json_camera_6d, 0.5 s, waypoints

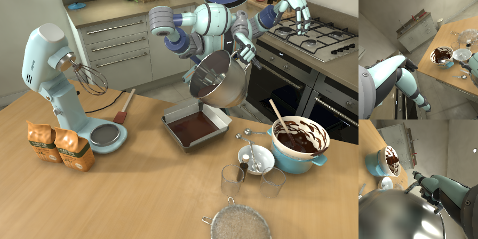R 222 -193 949, -46 89 0, 55 29 -78, 0, tips 66 96 78, 23 46 56, 5 45 53, -13 42 48. L 414 -352 958, 3 74 67, -54 -55 64, 96, tips 15 12 123, 21 -106 124, 4 -106 125, -13 -107 122. Camera 780, -3 -75 -66
{"right": {"position": [0.222, -0.193, 0.949], "rotation": [0.695, 0.358, 0.623, 0.554, 0.287, -0.782], "gripper": 0.000, "thumb": [0.066, 0.096, 0.078], "index": [0.023, 0.046, 0.056], "middle": [0.005, 0.045, 0.053], "ring": [-0.013, 0.042, 0.048]}, "left": {"position": [0.414, -0.352, 0.958], "rotation": [-0.841, 0.379, -0.387, -0.541, -0.550, 0.637], "gripper": 0.096, "thumb": [0.015, 0.012, 0.123], "index": [0.021, -0.106, 0.124], "middle": [0.004, -0.106, 0.125], "ring": [-0.013, -0.107, 0.122]}}

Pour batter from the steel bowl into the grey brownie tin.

{"right": {"position": [0.224, -0.197, 0.949], "rotation": [0.674, 0.374, 0.637, 0.563, 0.299, -0.771], "gripper": 0.000, "thumb": [0.064, 0.095, 0.080], "index": [0.023, 0.049, 0.056], "middle": [0.005, 0.048, 0.053], "ring": [-0.012, 0.045, 0.046]}, "left": {"position": [0.414, -0.353, 0.959], "rotation": [-0.841, 0.378, -0.387, -0.541, -0.549, 0.638], "gripper": 0.096, "thumb": [0.015, 0.012, 0.123], "index": [0.021, -0.106, 0.124], "middle": [0.004, -0.106, 0.125], "ring": [-0.013, -0.107, 0.122]}}
